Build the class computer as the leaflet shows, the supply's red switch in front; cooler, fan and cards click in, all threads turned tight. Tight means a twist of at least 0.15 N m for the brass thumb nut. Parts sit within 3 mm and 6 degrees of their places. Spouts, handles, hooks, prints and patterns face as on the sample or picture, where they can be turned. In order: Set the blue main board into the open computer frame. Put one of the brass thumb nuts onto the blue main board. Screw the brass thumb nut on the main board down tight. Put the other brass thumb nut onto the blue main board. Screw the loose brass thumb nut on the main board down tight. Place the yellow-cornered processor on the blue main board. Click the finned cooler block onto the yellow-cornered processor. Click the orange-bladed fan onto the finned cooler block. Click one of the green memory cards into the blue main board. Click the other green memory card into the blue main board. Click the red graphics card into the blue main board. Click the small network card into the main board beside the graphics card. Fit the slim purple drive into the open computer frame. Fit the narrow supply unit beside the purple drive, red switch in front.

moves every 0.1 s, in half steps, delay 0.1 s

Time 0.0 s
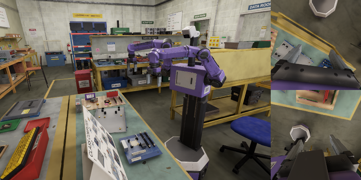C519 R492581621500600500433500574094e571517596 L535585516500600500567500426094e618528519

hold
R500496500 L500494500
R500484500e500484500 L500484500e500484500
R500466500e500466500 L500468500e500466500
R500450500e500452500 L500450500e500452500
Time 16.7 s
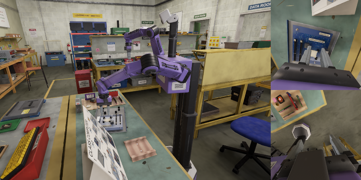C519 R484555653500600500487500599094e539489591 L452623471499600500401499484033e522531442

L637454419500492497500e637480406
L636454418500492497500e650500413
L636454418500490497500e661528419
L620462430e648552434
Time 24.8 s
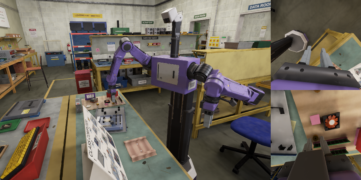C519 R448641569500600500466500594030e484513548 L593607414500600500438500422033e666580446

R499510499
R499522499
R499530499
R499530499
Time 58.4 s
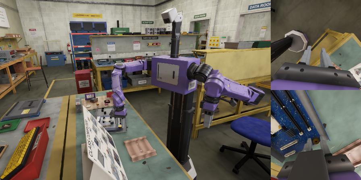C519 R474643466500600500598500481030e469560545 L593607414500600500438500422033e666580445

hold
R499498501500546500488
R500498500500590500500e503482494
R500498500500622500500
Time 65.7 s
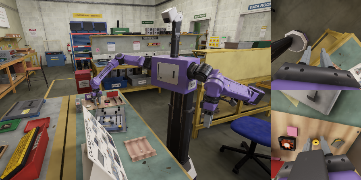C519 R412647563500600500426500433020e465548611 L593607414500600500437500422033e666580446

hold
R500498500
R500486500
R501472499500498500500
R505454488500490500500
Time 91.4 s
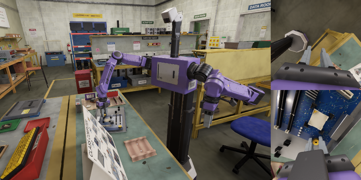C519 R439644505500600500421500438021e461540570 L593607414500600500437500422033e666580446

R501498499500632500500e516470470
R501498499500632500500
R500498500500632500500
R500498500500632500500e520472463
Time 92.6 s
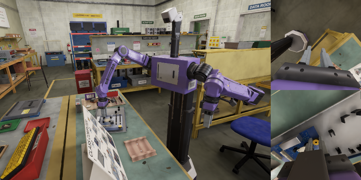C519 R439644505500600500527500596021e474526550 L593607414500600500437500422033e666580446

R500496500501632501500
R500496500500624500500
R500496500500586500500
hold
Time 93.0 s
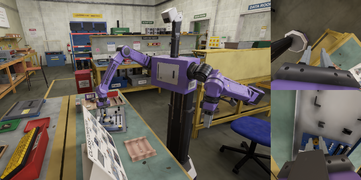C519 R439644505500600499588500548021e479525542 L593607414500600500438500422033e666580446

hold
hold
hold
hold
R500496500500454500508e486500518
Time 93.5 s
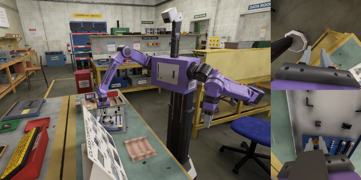C519 R439644505500600500592500539021e480525541 L593607414500600500437500422033e666580446

R500496500500408500500
R500496500500376500500
R501500501501370501500e468508542
R501502501501368501500
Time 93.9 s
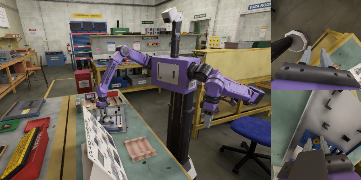C519 R439644505500600500558500581029e477525545 L593607414500600500438500422033e666580446

R500502500500368500500
R500500500501368499500
R500500500500368500500
R501500501500368500500
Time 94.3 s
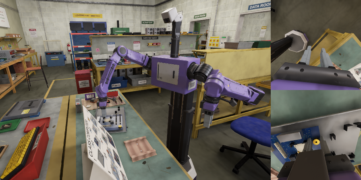C519 R439644505500600500479500598029e472527552 L593607414500600500438500422033e666580446

R501500501500368500500e472524544
R500500500500368500500
R500500500500368500500
R500500500500368500500
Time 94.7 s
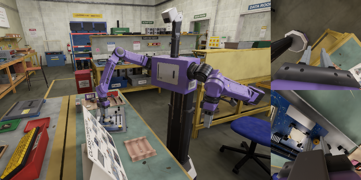C519 R440644505500600500413500549029e467531560 L593607414500600500438500422033e666580446

R500500500500368500500e480532537
R500500500500368500500
R499500501500368500500
R499500501500368500500e487530530
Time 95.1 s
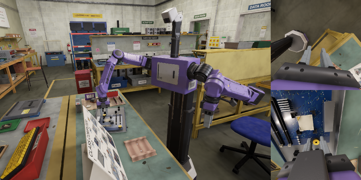C519 R440644505500600500405500469029e463537567 L593607414500600500438500422033e666580446

R500500500500368500500
R500500500500368500500
R500500500499368501500e490528525
R500500500499368501500
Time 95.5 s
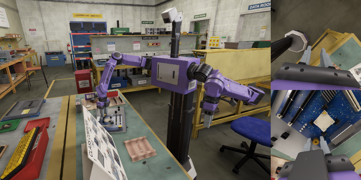C519 R439644505500600500459500409029e461542571 L593607414500600500438500422033e666580446

R501500501500368500500
R500500500500368500500e495526518
R500500500500368500500
R500500500500368500500
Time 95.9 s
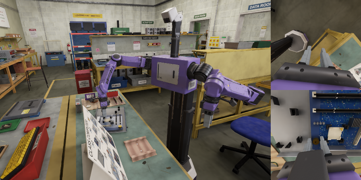C519 R440644505500600500540500408029e460547575 L593607414500600500437500422033e666580446

R500500500500368500500e496528517
R501500501500368500500
R499500501500376500500
R500500500500414500500
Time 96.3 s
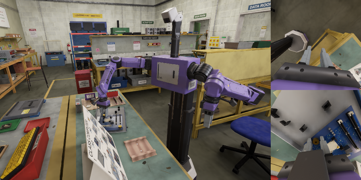C519 R439644505500600500595500468029e459551578 L593607414500600500437500422033e666580446

R500500500500458500500
hold
hold
R500500500
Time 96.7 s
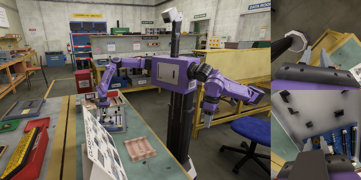C519 R439644505500600500600500495029e459553579 L593607414500600500437500422033e666580446

hold
hold
hold
R500502500
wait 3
R500500500500544500488
R500500500500590500500e502488496
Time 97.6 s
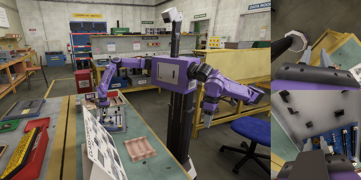C519 R439644505500600500600500495029e459553578 L593607414500600500437500422033e666580446

R500498500500622500500
R500498500500630500500
R500498500500630500496e503476489
R500498500500630500500
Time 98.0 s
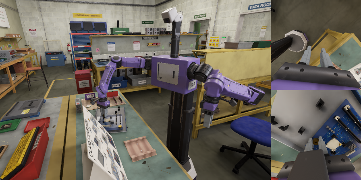C519 R439644505500600500577500436021e459550577 L593607414500600500438500422033e666580446

R500498500500630500500e504480486
R500498500500630500500
R500498500500632500500
R500498500500630500500e507474481
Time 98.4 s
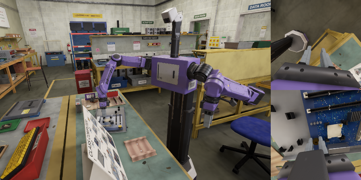C519 R439644505500600500506500400021e460546574 L593607414500600500438500422033e666580446

R500498500500630500500
R500498500500630500500e508474479
R500498500500630500500
R501498499500630500500
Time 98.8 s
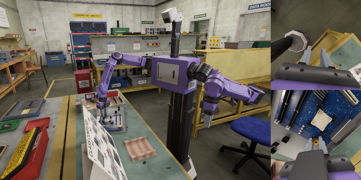C519 R439644505500600500431500428021e461541570 L593607414500600500437500422033e666580446

R501498499500630500500e514470471
R501498499500630500500
R501498499500630500500
R500498500500624500500e517476468
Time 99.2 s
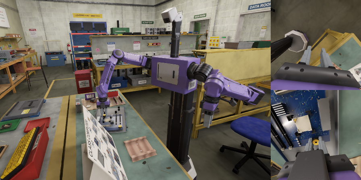C519 R439644505500600500400500501021e464535565 L593607414500600500437500422033e666580446

R500498500500586500500
R500498500500542500500
hold
hold
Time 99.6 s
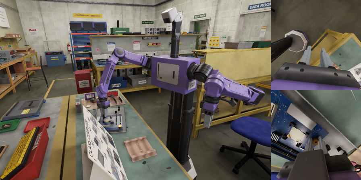C519 R439644505500600500417500555021e466532561 L593607414500600500438500422033e666580446

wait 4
R501496499
hold
hold
R500496500500524500500
R500496500500542500500
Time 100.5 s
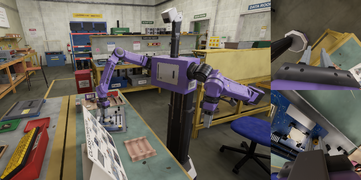C519 R439644505500600500417500556021e466532561 L593607414500600500437500422033e666580446

R500496500500540500500
hold
hold
hold
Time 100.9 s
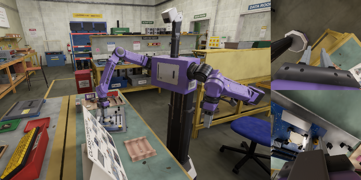C519 R439644505500600500429500571021e467531559 L593607414500600500438500422033e666580446

hold
R499496499500502500510
R499496499500502500509
hold
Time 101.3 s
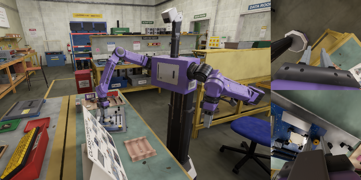C519 R439644505500600500430500571031e467531559 L593607414500600500438500422033e666580446

R501500501
R501498501
R501486501
R500474503
R492460510500504500500
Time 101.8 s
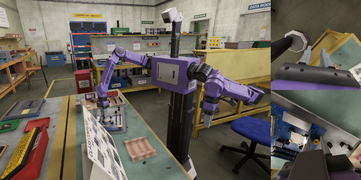C519 R439643505500600500430500572030e468530559 L593607414500600500438500422033e666580446

R480456523500510500500
R456468550500520500500e494486544
R432486574500530500516e486500553
R413500597500540500500e481512560
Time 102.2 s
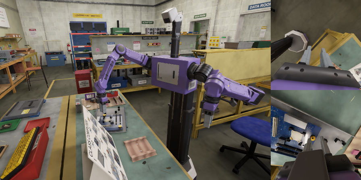C519 R436636509500600500434500576030e468526564 L593607414500600500437500422033e666580446

R401502611500544500500e480518558
R395502616500548500500e483522561
R393500618500548500500e482530554
R396502618500548500500e483536547
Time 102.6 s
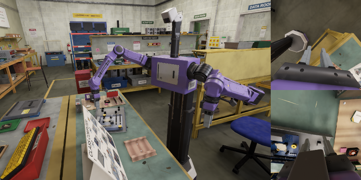C519 R419636528500600500457500590046e465529575 L593607414500600500437500422033e666580446

R396502615501546501500e485540537
R407502603501542501500e487542528
R422504587501536501500
R446516560500526500500
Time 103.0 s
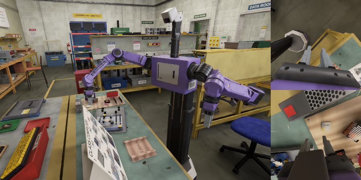C519 R400636548500600500485500599046e462536583 L593607414500600500438500422033e666580446

R470530535500514500500
R486538515501506501500
R496536504
R499524499
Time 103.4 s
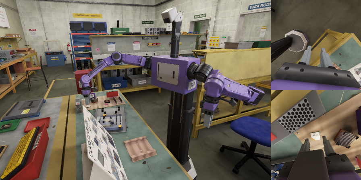C519 R393641557500600500497500600046e460543583 L593607414500600500438500422033e666580446

hold
hold
hold
hold
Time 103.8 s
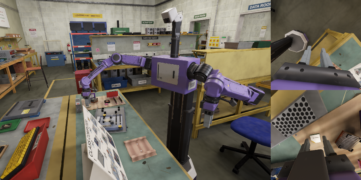C519 R393644557500600500497500600046e459545582 L593607414500600500438500422033e666580446

hold
R500502500
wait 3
R501506499
R501514499
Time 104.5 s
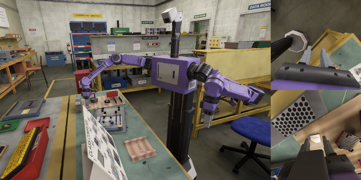C519 R392644557500600500497500600046e459545582 L593607414500600500437500422033e666580446

R501518499
R501518499
R501512499
R500506500500498500460
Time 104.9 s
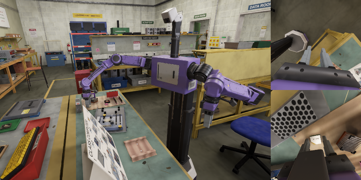C519 R393647556500600500497500600046e459547581 L593607414500600500437500422033e666580446

R499500499500498500460
R500500500500500500466
hold
R500498500
R500486500
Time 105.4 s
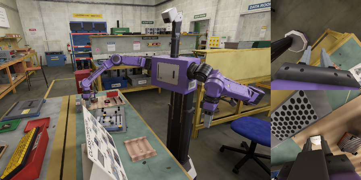C519 R393648556500600500496500600033e459547581 L593607414500600500438500422033e666580446

R501470499
R511450488
R526442472
R550452439500498500500
